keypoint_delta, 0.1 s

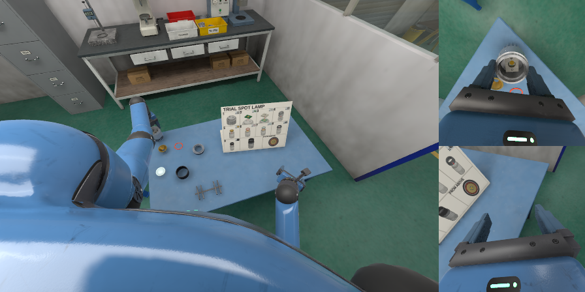R 354 689 263, 50 64 58, 75 1 -66, 94. L -432 755 599, -1 100 1, 66 0 75, 66. Base. Camera 849, 0 85 53, 100 0 0

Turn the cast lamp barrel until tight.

R497500506500502499500501499 L500511499498500490509501506 B500500500
